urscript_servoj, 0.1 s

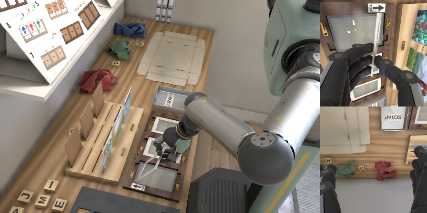R joints 142 36 -134 100 -75 37 52, 530 -279 408, 0 0 -100, 0 100 0, 126, tips 0 -75 145, 23 74 147, 0 74 147, -23 74 147. L joints 98 67 -121 133 -54 -31 -43, 440 271 141, 37 -7 -93, 91 -17 38, 0, tips 0 8 144, 23 -7 146, 0 -7 146, -23 -8 146. Torso joints 791. Base. Camera 414 912 963, 6 -73 -68, -99 -15 8
servoj([2.4719, 0.6332, -2.3378, 1.7398, -1.3154, 0.6504, 0.9135]) # right
rq_move(0) # right
set_thumb([0.000, -0.075, 0.145]) # right
set_index([0.023, 0.074, 0.147]) # right
set_middle([0.000, 0.074, 0.147]) # right
set_ring([-0.023, 0.074, 0.147]) # right
servoj([1.7053, 1.1687, -2.1146, 2.3298, -0.9504, -0.5478, -0.7588]) # left
rq_move(255) # left
set_thumb([0.000, 0.008, 0.144]) # left
set_index([0.023, -0.007, 0.146]) # left
set_middle([0.000, -0.007, 0.146]) # left
set_ring([-0.023, -0.008, 0.146]) # left
set_torso([0.791])
set_base([0.000, 0.000, 0.0000])

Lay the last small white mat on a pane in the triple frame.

servoj([2.4731, 0.6341, -2.3370, 1.7420, -1.3159, 0.6504, 0.9150]) # right
servoj([1.6894, 1.1031, -2.1064, 2.3322, -0.9903, -0.6012, -0.5845]) # left
set_thumb([0.000, -0.004, 0.139]) # left
set_index([0.023, 0.002, 0.142]) # left
set_middle([0.000, 0.000, 0.143]) # left
set_ring([-0.023, -0.001, 0.143]) # left
set_base([0.000, 0.000, -0.0003])
